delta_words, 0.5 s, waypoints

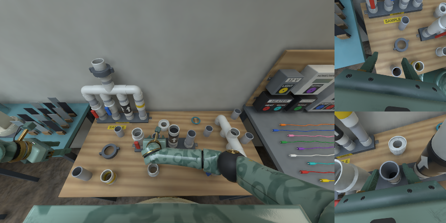R -63 627 328, -1 69 72, 100 1 1, 66. L -470 509 218, 21 87 46, 91 0 -42, 66. Base. Head 0 50. Camera 1457, 0 77 64, 100 0 0

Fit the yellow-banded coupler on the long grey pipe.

R right 15 up 121 away 1 tipaway 0 L right 99 down 62 near 48 cw 3 open 13 B500500500
